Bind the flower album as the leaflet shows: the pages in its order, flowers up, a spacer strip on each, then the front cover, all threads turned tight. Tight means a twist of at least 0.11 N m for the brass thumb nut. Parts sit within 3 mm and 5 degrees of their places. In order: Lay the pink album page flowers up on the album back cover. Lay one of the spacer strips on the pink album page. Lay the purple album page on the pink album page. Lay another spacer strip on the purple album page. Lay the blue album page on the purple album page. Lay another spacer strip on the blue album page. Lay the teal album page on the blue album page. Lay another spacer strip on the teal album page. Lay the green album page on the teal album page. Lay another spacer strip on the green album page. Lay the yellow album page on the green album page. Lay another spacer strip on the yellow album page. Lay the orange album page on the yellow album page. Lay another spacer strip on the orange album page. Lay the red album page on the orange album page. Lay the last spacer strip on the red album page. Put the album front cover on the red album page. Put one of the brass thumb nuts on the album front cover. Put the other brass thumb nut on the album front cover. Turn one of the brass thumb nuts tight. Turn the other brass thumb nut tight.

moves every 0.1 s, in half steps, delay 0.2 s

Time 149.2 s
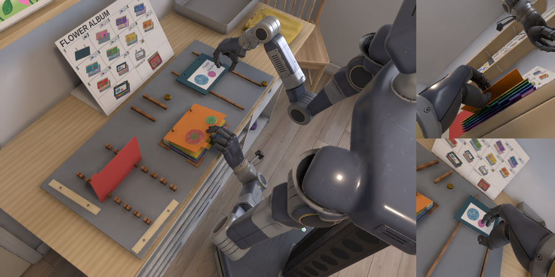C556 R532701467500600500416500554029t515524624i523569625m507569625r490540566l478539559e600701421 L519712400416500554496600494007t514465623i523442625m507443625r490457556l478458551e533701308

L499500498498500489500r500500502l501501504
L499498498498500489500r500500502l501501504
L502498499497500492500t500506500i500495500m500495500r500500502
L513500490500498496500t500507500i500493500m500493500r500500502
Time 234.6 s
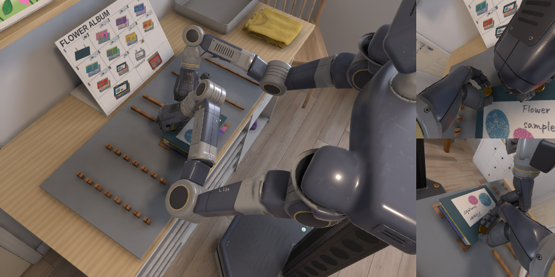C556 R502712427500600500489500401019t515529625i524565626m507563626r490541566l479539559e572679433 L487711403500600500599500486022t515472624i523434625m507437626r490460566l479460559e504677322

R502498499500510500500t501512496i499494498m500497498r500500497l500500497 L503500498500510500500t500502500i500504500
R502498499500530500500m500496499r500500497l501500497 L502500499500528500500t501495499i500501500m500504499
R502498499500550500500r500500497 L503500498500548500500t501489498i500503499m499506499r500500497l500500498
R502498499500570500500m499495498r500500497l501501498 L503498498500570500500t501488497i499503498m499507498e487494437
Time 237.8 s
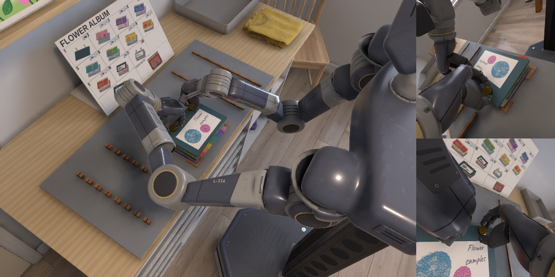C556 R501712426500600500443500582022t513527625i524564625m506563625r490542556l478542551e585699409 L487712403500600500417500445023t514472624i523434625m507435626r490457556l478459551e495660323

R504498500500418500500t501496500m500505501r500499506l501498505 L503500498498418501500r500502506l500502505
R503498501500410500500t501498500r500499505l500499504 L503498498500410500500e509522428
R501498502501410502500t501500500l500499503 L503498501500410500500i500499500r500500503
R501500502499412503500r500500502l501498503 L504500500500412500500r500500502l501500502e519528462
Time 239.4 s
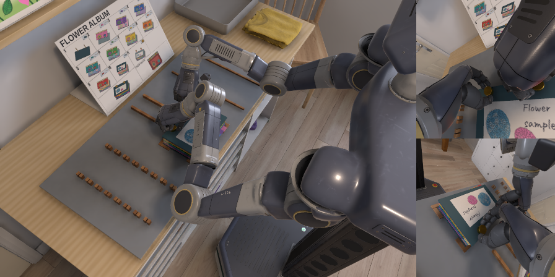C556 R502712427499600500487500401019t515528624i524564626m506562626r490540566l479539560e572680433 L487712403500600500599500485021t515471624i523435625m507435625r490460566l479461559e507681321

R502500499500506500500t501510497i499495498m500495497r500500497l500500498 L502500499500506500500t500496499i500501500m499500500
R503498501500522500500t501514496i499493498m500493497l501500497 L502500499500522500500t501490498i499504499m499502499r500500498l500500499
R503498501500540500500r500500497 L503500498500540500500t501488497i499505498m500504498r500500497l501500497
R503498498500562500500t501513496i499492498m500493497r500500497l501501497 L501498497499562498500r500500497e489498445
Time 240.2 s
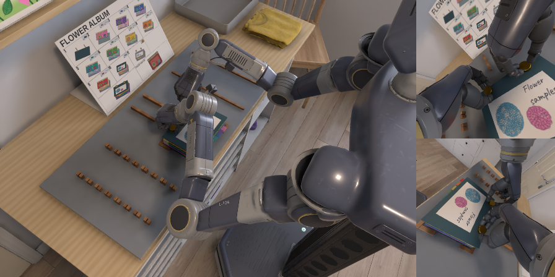C556 R502712427500600500440500420017t514530624i524563625m506561625r491540561l479540555e580688429 L487712403500600499578499438018t515469624i524436625m506437625r490460562l479460555e505680312

R503498498500590500500r500501498l500501498 L503500498502590499500t500489497l500500498
R502500499500590500500 L503500498502590499500t500488497i499508498m500507497r500499497l500499498
R502498499500590500500 L503498498499590498500t501488497l500499498
R502498496500590500500t503514496m500494498r500501499l500501499 L503498498499592498500
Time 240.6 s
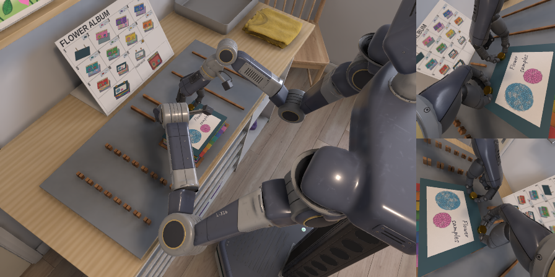C556 R502712427500600500402500478017t514530624i524563625m506561625r490541558l479540553e590698420 L487712403500600500520500402017t515468624i524436625m506437625r490460559l479460553e502675301

R501500497500590500500 L504498500502592499500r499499499l500499499
R501500497500590500500 L504498500502592499500e482466566
R501498497500590500500r500501499l500501499 L505498497499590498500
R501498497501574497500 L505498497500576500500r500498499
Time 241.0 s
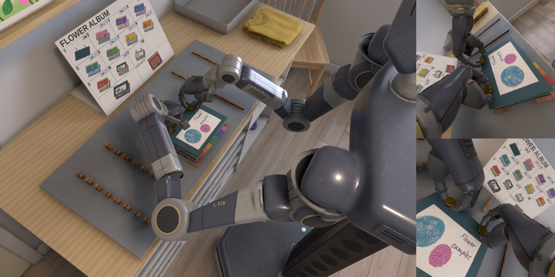C556 R502712427499600499411500545017t514529624i524563625m506560625r490542557l478541552e593701412 L487712403499600500453500412017t514469624i524436625m507437625r490459557l478458551e498669307

R500498496501554497500t502511497i499495499m500495498 L505498497500556500500t502490497i499506498m499506498r500499499
R500498496500528500500t501505499i500498499m500498499 L505498497499528498500t501496499i500502499m500502499r500501500
Rt500499500i500501500m500501500r500499501l500499501 Lt500501500i500499500m500499500
R501500497t501499500i500503500m500502500 L504498495498502501500t500501500i500497500m501497500
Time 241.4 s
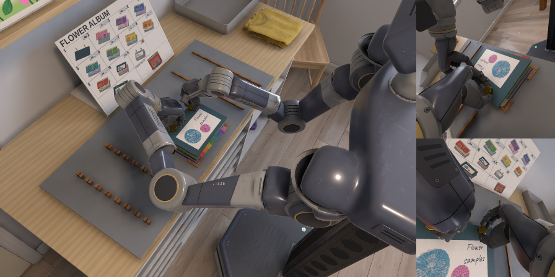C556 R502712427499600500443500582017t514529624i524562625m506561625r490542556l478542551e586699409 L487712403500600501416500445018t514469624i524437625m506437625r490457556l478458551e496662322

Rt501497500i500504500m500503500 Lt500502500i500496500m500497500
R501500497501484497500t501496500i500504500m500504500 L502500499500484500500t500503500i500495500m500496500
R502500499502464499500t501494500i500506500m500510500r500500503l501499502 L502500499500462500500t501506500i500495500m500494500r500501504l500501501e500514462
R503500501500438500500t500497500r500499504l501499503 L503498498498438501500m500496500l501502505
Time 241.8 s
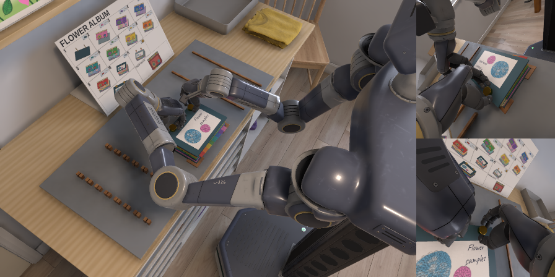C556 R502712426499600500443500582024t514526624i524566625m506564625r490541557l478541552e586699409 L487712403500600500416500445024t514472624i524433625m507433625r490459556l478458551e496662323

R503498501500418500500t500499500m500504500 L503498498498418501500r500501507l500501504
R503498501500412500500r500499505l501498503 L504498500500410500500l501502504e512530429
R503498501500410500500l501498503 L503500501500410500500r500500504l501502503
R501498502498410501500r500500504 L502500499500412500500l501501503
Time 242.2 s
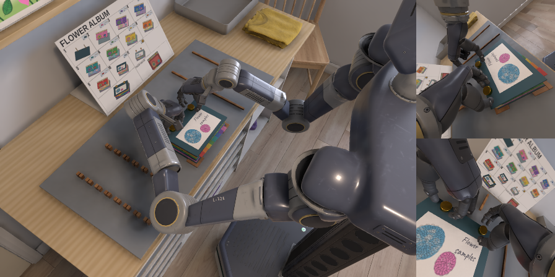C556 R502712426500600500410500544034t515522624i524571625m506572625r490540561l478540555e591701411 L487712402500600499454499411033t514477624i524429625m506429625r490460562l478460555e497667311

R501498502498412501500l500500502 L503498501500412500500r500500502
R501498502499412503500 L503498501500412500500
R503498501499410503500 L503498501501410502500l500500501
R503498501500410500500l500501501 L503500501501410502500
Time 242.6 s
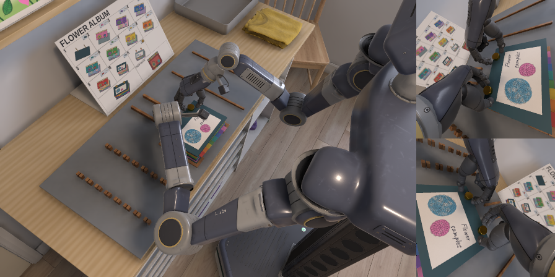C556 R502712426500600500403500477034t515522624i524571625m506571625r490540565l479538558e591699418 L487712403500600499520499402034t514477624i524429625m506429625r490460566l479461558e500672301

R502498499500410500500t500502500i500498500m500497500r500500501 L502500499500408500500t501498500i499501500m500502500e511520552
R500498500500408500500t500504500i500496500m500495500 L502500499498408501500t501495500i499504500m500505500
R500498500500410500500t500504500m500495500 L500500500498410501500t500495500
R502498499500426500500t500504500i500496500m500495500 L502500499498424501500t500496500i500504500m500505500e510500572
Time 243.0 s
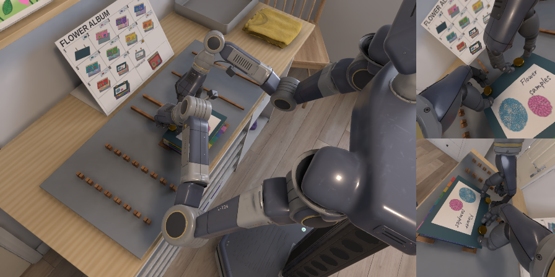C556 R502712426500600500440500420031t515523624i524570625m506570625r490540566l479539559e583692427 L487711403500600501578500437032t515476624i524429625m506430625r490460566l479461559e503677307

R503498498500444500500t500504500i500496500m500495500 L503500498497442499500t500496500i500504500m500505500
R503498498500466500500t500504500i500496500m500495500 L502500496497464499500t500496500i500504500m500505500
R502498499500486500500t500504500i500496500m500495500 L503500498498484501500t500501500i500504500m500505500
R502498499t500501500i499500500m500499499 L502498499498496501500t500498499i500501500m500501499
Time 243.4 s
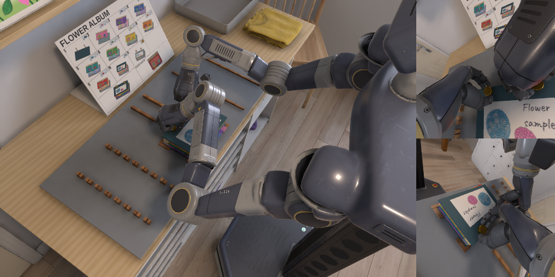C556 R502712427500600500487500401021t515528624i524565625m506563626r490540566l479539559e572680433 L487712403500600501599500484021t515471624i523435625m506436625r490460566l479461559e505678321

R502500499500504500500t500506498i499497499m500497498r500500499l500500499 L502500499498504501500t501492498i500502499m500503498r500499498l500499499
R502500499500520500500t501511496i499495498m500495497r500500497l500500497 L503500498500520500500t502486496i499504498m499505497r500500497l501500497
R503498501500538500500t501514496i499494498m500493497l501500497 L502498499500538500500t502486496i499506498r500500497l501500497
R503498498500560500500t501509498i499496499m500495498r500500497 L502498499500560500500m500506498r500500497l501499497e488494446
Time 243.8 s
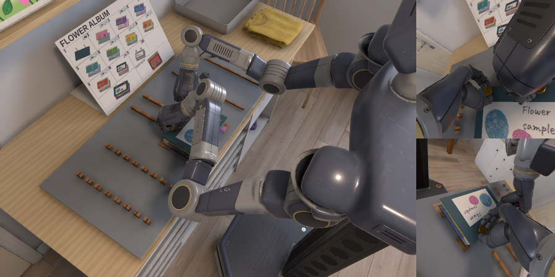C556 R501712427500600500487500401019t515529624i524564625m506562625r490540566l479539559e571678433 L487712403500600500599500485019t515470624i524436625m506437625r490460565l479461558e506678323

R503498498500580500500t502508498r500500497l501501498 L502498499500580500500r500500497l501500497
R503498498500588500500t502509498l500500498 L502498499502588499500t500488497r500500497l500500498
R503498498500590500500t502511497i499495499m499495498r500500497l500500498 L503498498502590499500r500500497l500500498e485480439
R502500499500592500500t503513497l500500498 L503498498500592500500
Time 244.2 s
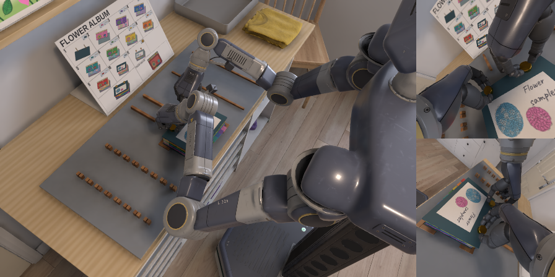C556 R502712427500600500441500419018t514529624i524563625m507562625r491540562l479540555e580688430 L487712403500600499579500439017t516469624i524435625m506437625r490460561l480461554e504678311

R502500499501588502500t503513496m499494498r500500497l500501498 L503498498500590500500i499507498m500507497r500499497l500499498
R502498499501558502500i499495498m500495498l500501498 L502498499502560499500
R501498497501524502500r499501498
Rt501511497m500496498l500501499 Lt500489497r499499499l500499499
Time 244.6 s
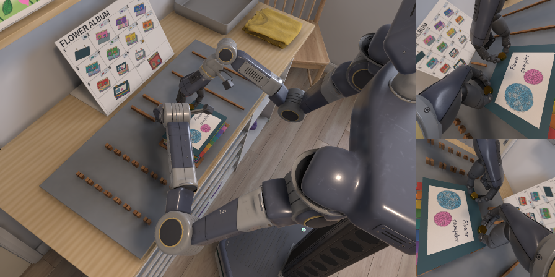C556 R502712427500600500404500472017t515530624i524563625m506561625r491540558l479540553e590698420 L487712403499600499525500403017t516468624i524435625m506437625r490460558l479460552e500672301

Rt501512497l500501499 L504498500500500500500
R502498499500500500500t502513497r500501499 L504498500500502500500
R502498499500528500500m500495499 L504498500500530500500r500498499l500499500
R502498499499564498500r500502499 L503498498500566500500
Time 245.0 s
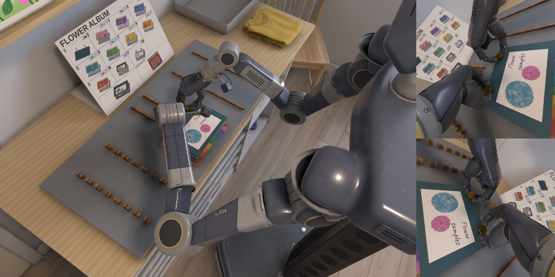C556 R502712427499600500403499477017t514529624i523563625m506561625r490541557l478542551e591699419 L487712403500600500521500402017t515469624i524435625m506437625r490459557l478459551e500672300

R501500497500584500500 L503498498500584500500
R501500497500590500500 L503498498500590500500
R501500497500592500500 L503498498499592498500
R501500497502590499500e469490489 L503498498501592497500e485464578
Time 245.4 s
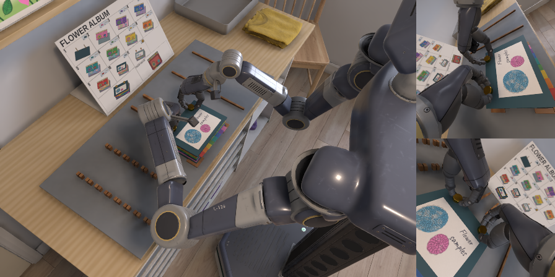C556 R502712427500600499403500526017t514529624i523563625m506561625r490543556l478542551e593701414 L487712403499600499472499404017t515468624i524435625m506437625r490457556l478458551e498669303

R501498497502578499500 L505498497502578499500
R501498497500560500500 L505496497500560500500
R501498497500536500500 L505496497499536498500
hold
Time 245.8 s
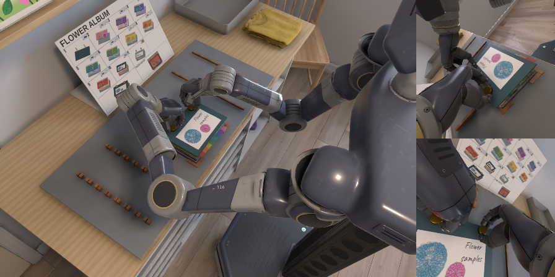C556 R502712427500600500436500577017t514529624i523563625m506561625r490543556l478542551e588700411 L487712403500600501421500438017t514469624i524436625m506437625r490457556l478458551e495662318

L504498495498502501500
Lt503487496
L503498498500500500500
hold
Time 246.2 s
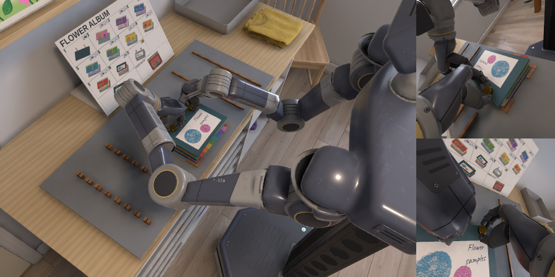C556 R502712427500600500445500583017t514529624i523563625m506561626r490543556l478542551e585699410 L487712403500600501415500447018t514469624i524436625m506437625r490457556l478458551e495660323

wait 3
L502498499500500500500
hold
L503498498
hold
Rt502508498i500497499m500497498 Lt501492498i499503499m500503499
R499500498500498500500t500501500i500499500m500499500 L504498495498496501500t500499500i500501500m500501500
Rt500499500i500501500m500501500 L504498495497496499500t500501500i500499500m500499500
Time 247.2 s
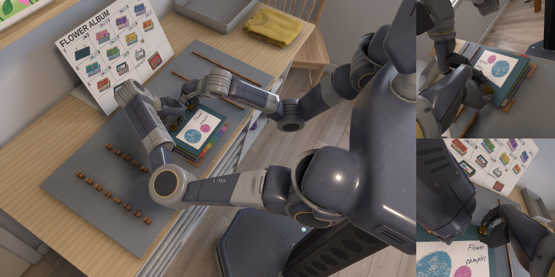C556 R502712426500600500445500583017t514530624i523563625m506561626r490543556l478542551e585699410 L487712403500600501415501447018t515470624i524436625m507438625r490457556l478458551e495661323

R502498499500500500500t500498500i500503500m500503500 L504498495497500499500t501502500i500497500m500498500
R502500499500494500500t501497500i500504500m500504500 L502498496500496500500t501503500i500496500m500497500
R502500499501476502500t501494500i500507500m500509500r500499501l500499501 L502498496500478500500t501505499i500494500m500493499r500501501l500501501
R502498499500454500500t501495500i500504501r500497503 L501500497500452500500t500505500m500493500r500501502l500500503
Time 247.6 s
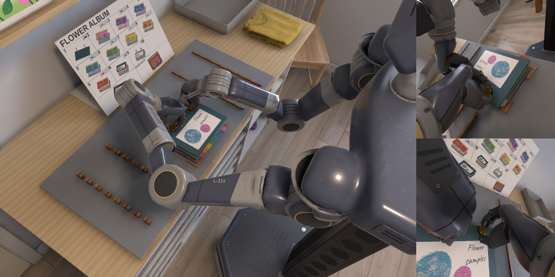C556 R502712427500600499444500583021t513527624i524564625m506563626r490543556l478542551e585699410 L487712403500600500416500446022t514472624i524435625m507436625r490457556l478458551e495661323

R503498501502430499500t501498500i500503501r500498506l501498505 L502500499500428500500m500495500r500502506l500501504e504526431
R503498501501414502500r500500505l501499504 L502498499500416500500m500499500r500501504l501503504
R503500501501410502500r500500503 L503498498500412500500i500500501l501502505
R503498501500410500500r500500502l500499503 L504500500500410500500r500502503
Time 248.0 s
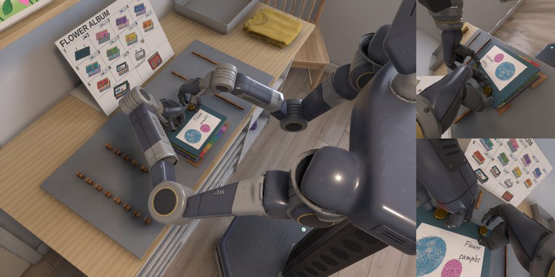C556 R501712426501600500420500560034t514522624i524570626m506571626r490540559l478540553e590700412 L487712403500600500439500421034t515477624i524429625m507428625r490459559l478459554e496665313

R503498501498412501500r500500502 L504500500500412500500r500502503e518526468
R501498502498414501500r500500502 L503500501500412500500r500501503l500500502e523536488
R501500502500412500500r500500502l500500502 L503498501500410500500
R503500501500410500500r500500502 L501498502500410500500r500499501
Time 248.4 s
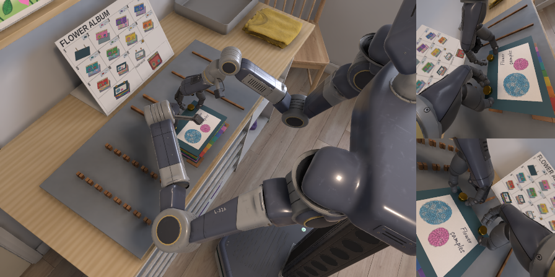C556 R502712426500600500400500495034t515523624i524571626m506572626r490540563l479539558e592700417 L487712402500600500501500400034t515478624i524429626m507428625r490461563l478461558e499670301

R503498501498410501500 L501498502498408501500r500499501
R502498499498408501500t500505500i500494500m500494500 L502500499498408501500t500495500i500506500m500504500
R502498499500408500500 L502500499498408501500e511512571
R502498499500416500500t500505500i500494500m500494500 L501500497498414501500t500495500i500507499m500505500
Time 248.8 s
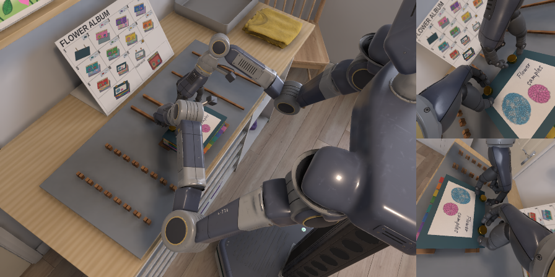C556 R502712426500600500426500433034t515523624i524571626m506572626r490540566l478539559e585693427 L487712403501600500565500424034t515478624i524429626m507428625r490460565l478461560e504678305

R502498499501432502500t500504500i500494500m500494500 L501500497497430502500t500496500i500507499m500505500
R502498499501452502500t500504500i500494500m500494500 L503502498496450500500t500496500i500506500m500505500
R502498499500474500500t500499500i500499500m500494500 L503500498497474499500t500496500i499500500m500505500
Rt500502499i499496498m500499499 L502500496500490500500t500501500m500502500
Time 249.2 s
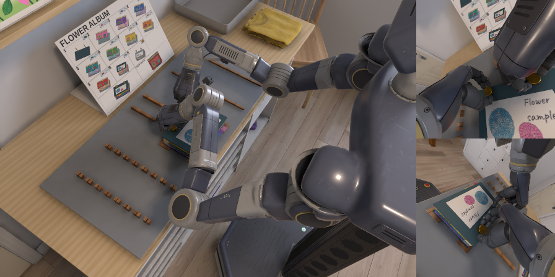C556 R502712427500600500479500402021t515528625i524564626m506564626r490540566l478539560e574681433 L487712403500600501597500476022t515472624i524436625m507434625r490460566l478461560e506680319

Rt500508498i499493498m500497498r500500499l501501499 L502500496498500501500t501495499i499505499m500502499l501500499
R504498500500510500500t501513496i499490497m500495497r500500497l501500497 L502500499498510501500t501490497i499509498m499503498r500500497l501500497e491494494
R503498501500528500500t501513497l501500497 L502500499500526500500t501491498
R502498499500546500500r500500497l501500497 L503498498500546500500t501491498r500500497l501500497
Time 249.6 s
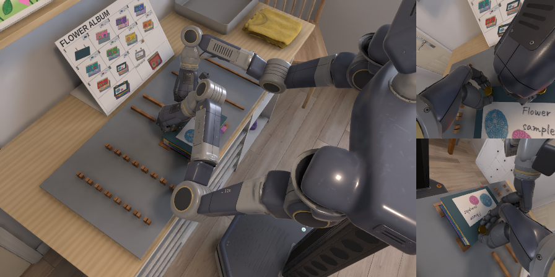C556 R501712427500600500490500400018t515528624i524563626m506561625r490540566l479539559e571678434 L487712403500600500599500487020t515471625i524436626m507437625r490460566l478461560e507680323

R502498499500568500500r500500497l501501497 L503498498500568500500t501490497r500500497l501500497
R503498501500584500500t503512497m500495498r500500497 L503498498499584498500t501490497i499508497m500503499e487490430
R504498500500590500500t503513497r500500497l500500498 L503498498502592499500t501489497i499509497r500500497l500500498
R503500498500592500500t504514496i498490497m500494497r500500497l500500498 L503498498502592499500t501488497i498511497m500505499r500499497l500500498
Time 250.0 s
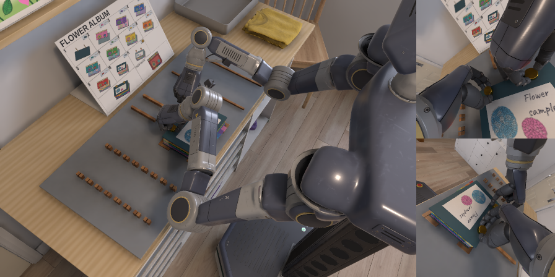C556 R502712427500600500457500410017t514530624i525562626m506561625r490540562l479539555e578686432 L487712403500600500589500455017t515470624i524437626m506438624r490460562l479461556e505680314

R503498498500590500500 L503498498502592499500m500505498l500500498e479468459
R503498498500590500500m500494498r500501498l500501498 L503498498502592499500r500499498l500499498
R502500499500590500500 L503498498502592499500t501489497
R501500497500590500500 L503498498499592498500i498512496r499499499
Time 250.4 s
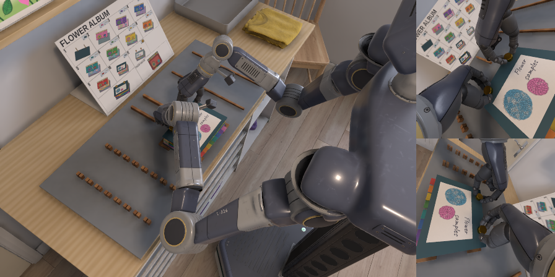C556 R502712427500600500409500458016t514530624i525562626m506561625r491540558l479540553e589697423 L487712403500600499540499408017t515468624i524436626m506437625r490459558l479461553e502675302

R502498496500590500500r499501499l500501499 L503498498499592498500
R502500496500590500500 L503498498502592499500r500499499l500499499
R501500497499590498500 L503498498502592499500
R501500497501586497500m500496498r500502499 L503498498501586497500
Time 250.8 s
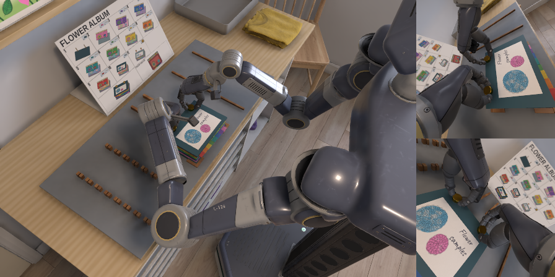C556 R502712427500600499403500526016t515529624i525562626m506560625r490541557l479541551e593701414 L487712403499600499472499404017t514469624i524437626m506437625r490459557l479460552e497669305

R500498496502570499500 L503498498499570498500i499511497r499499499e493464573
R500498496502546499500t503510498i498495499m500497499r500501500 L503496498500548500500t502492498i499507498m500504499r500499500
R500498496500520500500t501502500i500499500m500499500r500499500 L505496497500522500500t500498500i500501500m500501500r500500501
R501500497t501499500i500501500m500501500 L504498495t500501500i499498500m500499500r500501500
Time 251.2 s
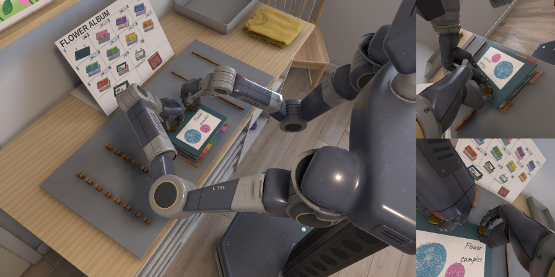C556 R502712427499600500437500578017t514529624i525561626m506560625r490543556l478541551e588700410 L487712403500600500421500438017t513469624i524437626m506437625r490458556l478459551e495663320

R501500497499500498500t501498500i500503500m500502500r500499500 Lt500502500i500497500m500497500
R501500497501496497500t501497500i500504500m500503500 L502498496499496498500t500503500i500496500m500496500
R501500497502478499500t501495500i500507500m500507500r500499501l500500501 L502498499500480500500t501505500i500494500m500495500r500500501l500500501
R502500499500454500500t500495500i500508500m500510500r500500503l501498503 L503500501500456500500t501505500i500494500m500493500r500502503l500501504
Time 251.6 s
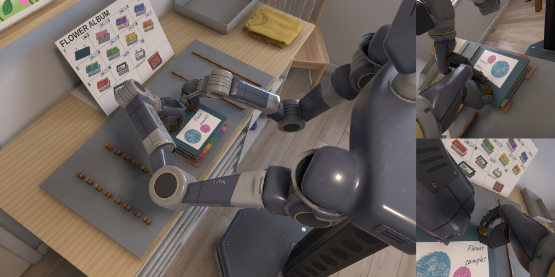C556 R502712427499600500445500583021t514526625i525563626m506562625r490542556l478541551e586699410 L487712403500600500416500446021t513471624i524435626m505435625r490458556l478459551e495661323

R502500499499432498500t500498500m500507500r500499504l500499504 L504498500500432500500t501504500m501496500r500501506l500501503e504526434
R503498501500416500500i499502500m500503500r500499507l500499503 L503498498500416500500t501502500r500501504l501501505
R503498501501410502500l500499505 L502498499500410500500t501501500i500500499r500500503l500500503
R503498501501410502500r500500504 L503498501500410500500r500500502l500500503
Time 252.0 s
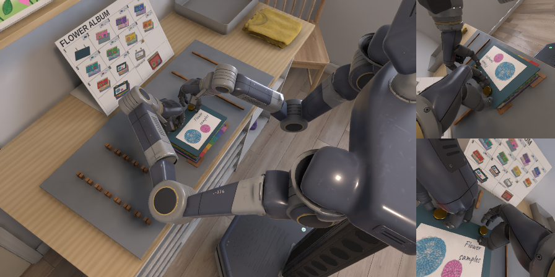C556 R502712426500600500421500561035t514522625i525571626m507571625r490541559l479540553e590701411 L487712403500600500437500422033t514477624i524429626m506428625r490460560l478460554e496665313

R501498502498412501500r500500502l501500504 L504500500500412500500r500500502
R501498502498412501500r500500502 L504500500500412500500r500500502e524536485
R503500501500412500500 L503498501500410500500r500500502l501500501
R503500501500410500500 L501498502500410500500r500500502
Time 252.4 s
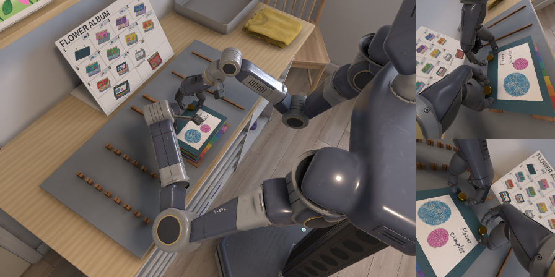C556 R502712426500600500400500497034t515522625i524571626m507572625r490540565l479539558e592700417 L487712402500600500500500400034t515477624i524429625m506428625r490460563l478460558e499671301

R503498501500410500500 L501498502498410501500
R502498499500410500500t500506500i500493500m500495500 L500500500498408501500t500495500i500504500m500505500r500500501l500501501
R502498499500408500500 L502500499498408501500
R502498499498412501500t500506500i500492500m500495500 L502500499498412501500t500495500i500504500m500505500e510502576
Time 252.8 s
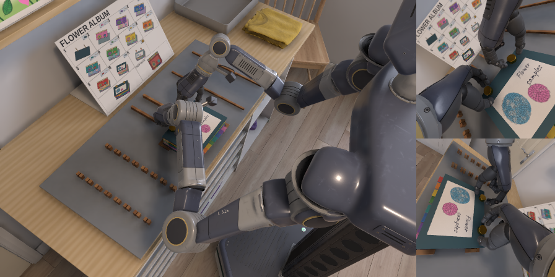C556 R502712426500600501424500435034t515522625i524571626m507572625r490540566l479539560e585693426 L487712403500600500563500422034t515477624i524429625m506428625r490460565l479460559e504679305

R502498499498430501500t500505500i500492500m500495500 L501500497498428501500t500495500i500504500m500505500
R502498499500452500500t500505500i500497499m500495500 L502500496498448501500t500496500i500504500m500505500
R502498499502472499500t500500499m500495500 L503500498497472499500t500501500i500504500m500505500
Rt500500499m500497500 L502500499497490499500t501499500i500499500m500501500
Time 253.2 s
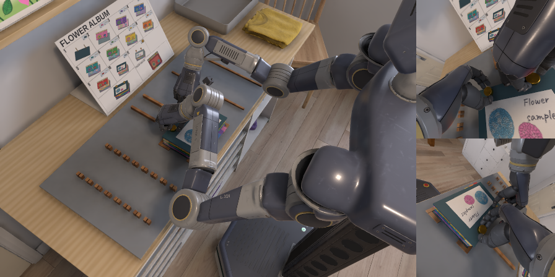C556 R502712427500600499478499402021t515528625i524564627m507565625r490540566l479539560e574681433 L487712403500600501597500475023t515472625i524434625m506435625r490460566l479461559e507681319

Rt500508498i499492498m500498498r500500499l500500499 Lt501493498i499502499m500502498r500500499
R502498499501508502500t501514497i498490498m500496498r500500497l500500497 L503500498498506501500t502486497i499504499m500504498r500500497l501500497
R503498501501526502500 L502500499500524500500t502484495i499507498m499506497
R503498501500544500500i498490498r500500497l501500497 L502498499500546500500r500500497e490498457
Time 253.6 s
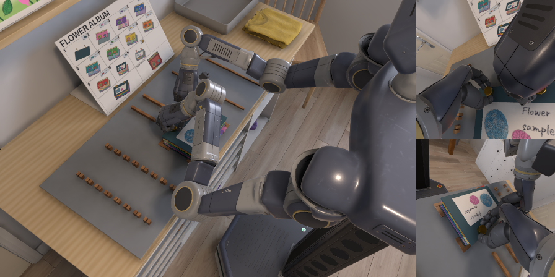C556 R502712427500600500490500400019t515529624i524563626m507562626r490540566l479539559e571678434 L487712403500600500599500488020t515471625i524435625m506437625r490460566l479461559e507680323

R502500499500566500500r500500497 L502498499500568500500m500507498r500500497l501500497
R502500499500584500500t503512497m499495498r500500497l500500498 L502498499500582500500t500487496i499508498r500500497e487494430
R502500499498590501500t503513497i498490497r500500497l500500498 L502498499502590499500r500500497l500500498
R502500499498590501500t504515496r500500497l500500498 L502498499502592499500r500500497l500500498
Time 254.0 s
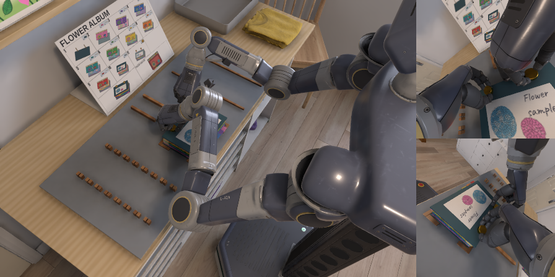C556 R502712427500600500459500409017t514530624i524562627m507562625r490540562l479539556e578685432 L487712403500600499590500456017t516468624i524435625m506438625r490460562l479461556e506680315

R502500499500590500500t504517495i498489496m500495498l500501498 L503498498502590499500e481470458
R502500499500582500500r500501498l500501498 L504498500502582499500
R502498499500548500500 L504498500502548499500t500488497r500499499l500499499
R502498499500516500500r499501498l500501499 L504498500500516500500
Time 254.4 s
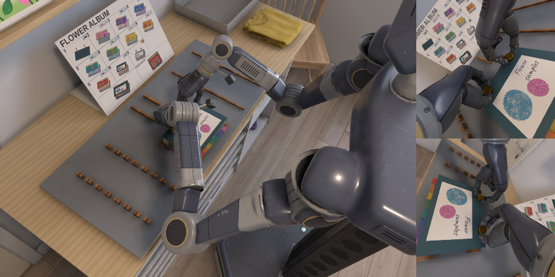C556 R502712427500600500410500456017t514529625i524562626m506561625r491540559l479540553e589697423 L487712403500600499541500409017t515468624i524435625m506437625r491460558l479461553e502676302

L504498500500502500500
Lr499499499l500499499
R502500499500508500500t504517495r500502499l500501499 L504498500500508500500
R502500499500542500500 L504500500499542498500
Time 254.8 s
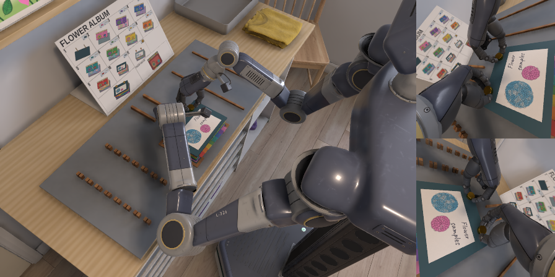C556 R502712427500600500403500478016t514530625i525561626m506561625r490541557l478541552e591699420 L487712403500600500521500402017t515469624i524436625m506437625r491460558l479460552e501674301

R502500499500574500500 L503500498499576498500m500507497r500498499l500499499
R501500497500586500500 L503500498500590500500
R501500497500590500500 L503498498500592500500
R501500497500592500500 L503498498500592500500
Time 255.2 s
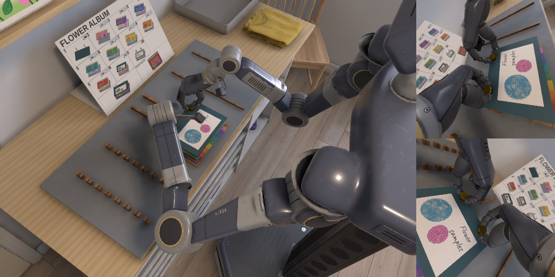C556 R502712427500600500400500507016t514530625i525561626m506561625r490543556l478542551e593701416 L487712403500600500490500400017t514468624i524436625m506437626r490458556l478459551e499671303

R501500497500588500500 L503498498499588498500e486460580
R501500497502570499500 L505498497499570498500
R501500497501550497500t506517495 L505498497500550500500
R501498497499526498500 L505498497500528500500
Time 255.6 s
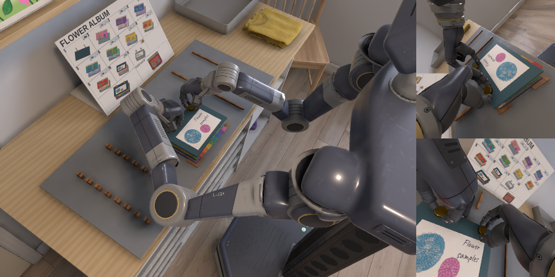C556 R502712427499600499427500569016t513529625i525561626m506561625r490543556l478542551e589700411 L487712403500600500430500429017t514469624i524436625m506437625r490457556l478458551e496664317

R501498497500508500500
Lt503487496i499506498
hold
L502498499500500500500
